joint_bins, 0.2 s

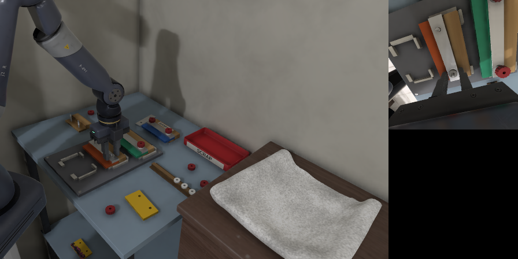R joints 37 33 110 0 38 -94, 341 -213 49, 0 0 -100, 84 -55 0, 28. Torso joints 531. Camera -380 -543 652, 84 9 -53, 17 -98 10

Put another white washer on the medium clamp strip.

128 127 128 128 129 128 78 128
